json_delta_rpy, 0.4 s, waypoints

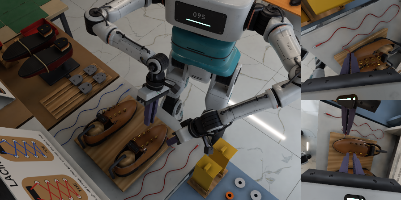R 506 -36 135, 37 1 -93, 90 -27 35, 15. L 524 69 75, 11 -50 -86, 83 -42 36, 4. Base. Camera 967 264 1071, -48 -30 -82, -47 88 -4

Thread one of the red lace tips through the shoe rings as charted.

{"right": {"position": {"x": 10.2, "y": 22.6, "z": -17.0}, "rotation": {"roll": -1.5, "pitch": 0.3, "yaw": -0.6}}, "left": {"position": {"x": 21.4, "y": -10.4, "z": 1.0}, "rotation": {"roll": -3.8, "pitch": 1.6, "yaw": 8.2}, "grip": 0.00}}
